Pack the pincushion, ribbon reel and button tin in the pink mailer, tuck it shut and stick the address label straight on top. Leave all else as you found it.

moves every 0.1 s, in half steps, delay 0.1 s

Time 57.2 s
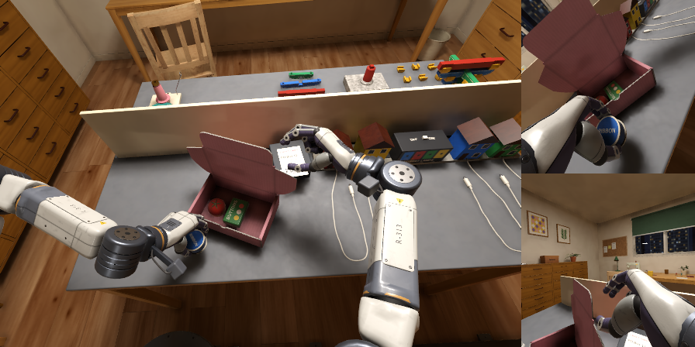C556 R509610333417552518483444581042t515518624i524575626m506575625r490540566l478539560e523599232 L449654300504600497454499411045t515486625i524426626m506426626r490459557l478460552e358598311

R494502499500498500500 L585474541502498500500r500499499l500499500
L586494546502496500500
L590506547502494502500
L587514544503492503500e585532470
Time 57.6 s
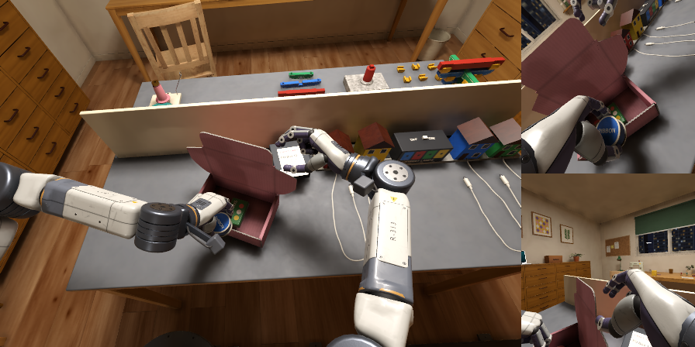C556 R507611333416552517481444581042t515518624i524575626m506575625r490540566l478539560e523600233 L467648309503600497456499410045t515486625i524426626m506426626r490458556l478458551e372597307

R502500500 L578518538505492503500e579540468
L559518530505494503500e564526469
L540514523504496501500e546512476
L522506513502496500500e524508485
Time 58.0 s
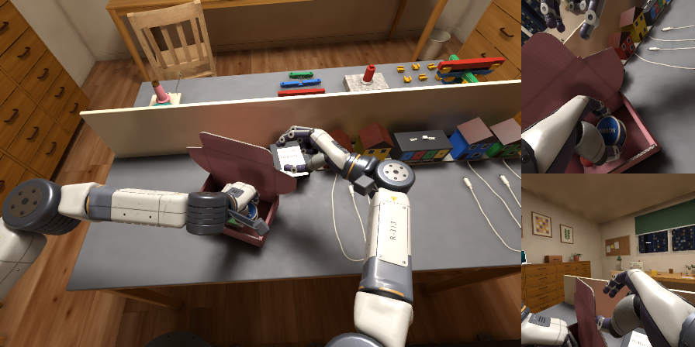C556 R508612333416552517481444581042t515518624i524575626m506575625r490540566l478539560e523600233 L483651317500600499460499408045t515486625i524426626m506426626r490458556l478458551e389603300

L509502506
L504502501
hold
hold
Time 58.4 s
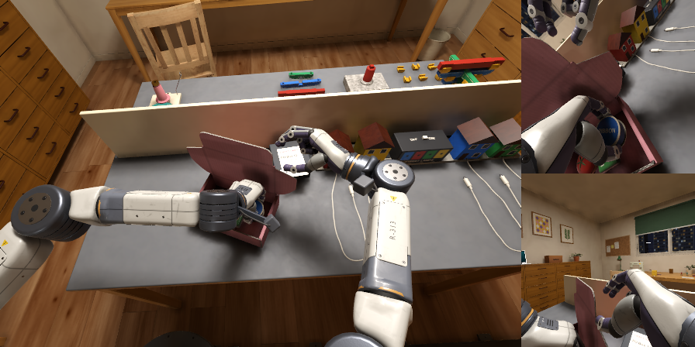C556 R508612333416552517481444581042t515518624i524575626m506575625r490540566l478539560e523600233 L486652318500600499462499408045t515486625i524426626m506426626r490458556l478458551e393604298

hold
L500516500
L500534500
R500500500 L500544500
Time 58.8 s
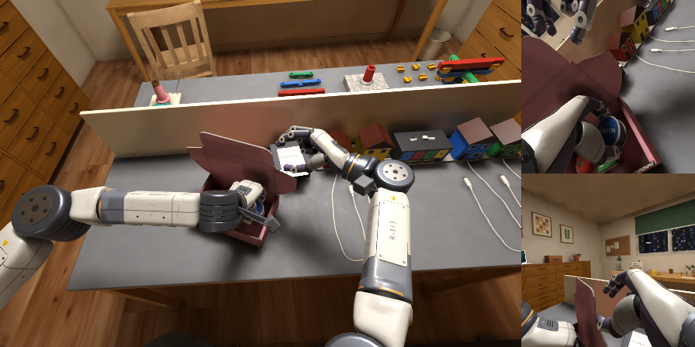C556 R508612333416552517481444581042t515518624i524575626m506575625r490540566l478539560e523600233 L486653318500600500462500408045t515486625i524426626m506426626r490458556l478458551e392604298

R498502502 L500542500
R483510502 L500544500e499538504
R466520505 L500542500e503540503
R457526507 L500542500
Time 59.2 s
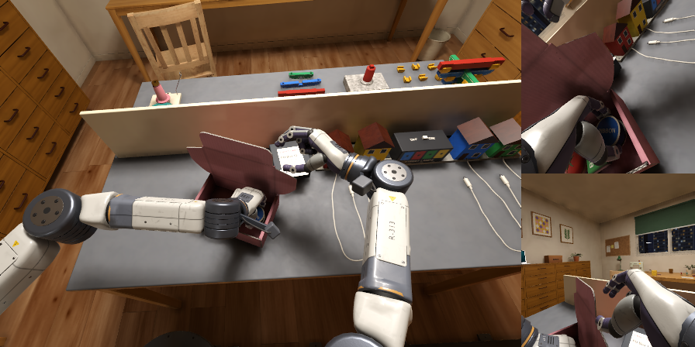C556 R506612334416552517481444581042t515518624i524575626m506575625r490540566l478539560e523600233 L486662318500600500462500408045t515486625i524426626m506426626r490458556l478458551e393610299

R457526509 L500534500
R459526507 L500526500
R464522506 L500514500e502518502
R478514505e500506498 L500510500e500522500
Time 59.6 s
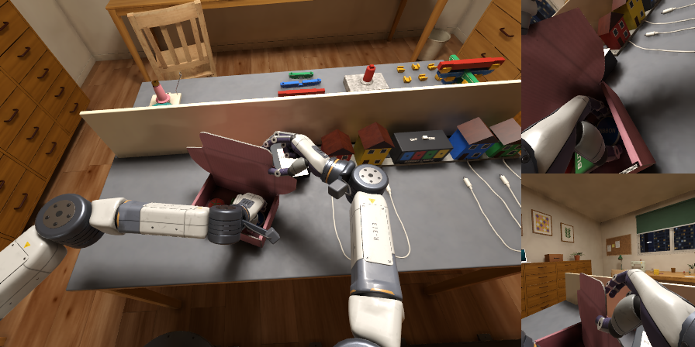C556 R497618335416552516481444581042t515518624i524575626m506575625r490540566l478539560e524601231 L486669318500600500462500408045t515486625i524427625m506426625r490458556l478458551e393616299

Re497496503 L500512500e498522498
R502502502 L500512500
hold
hold
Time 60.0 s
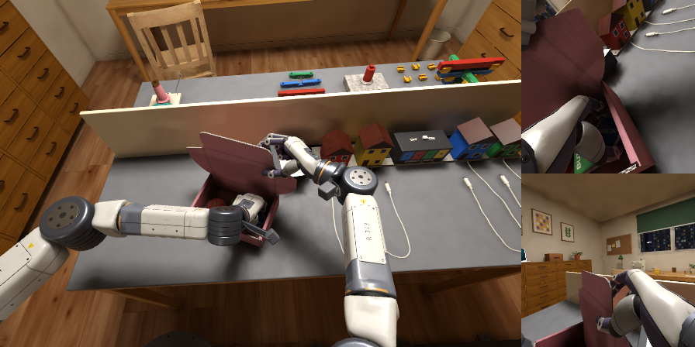C556 R494619336416552517481444581042t515518624i524575626m506575625r490540566l478539560e524601232 L486669318500600501462501408045t515486625i524427625m506427625r490458556l478458551e393619299

hold
hold
hold
R503502503
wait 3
R500500502513500495500
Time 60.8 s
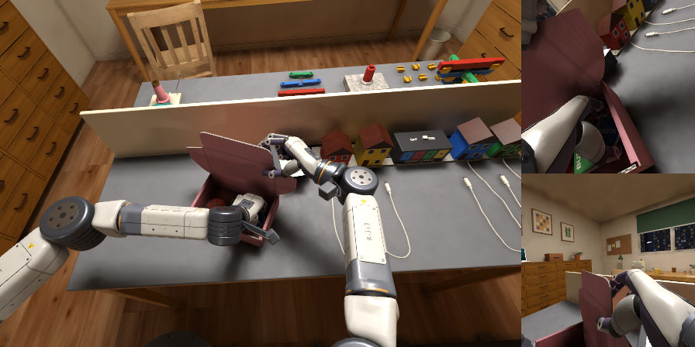C556 R495619336416552517481444581042t515518624i524575626m506575625r490540566l478539560e524601232 L486669318500600501462501408045t515486625i524427625m506427625r490458556l478458551e393619299

R500496500529500488500
R500494498540500484500 Lt501476496m500511498r499499499
R501496496545500481500
R499496496548500480500
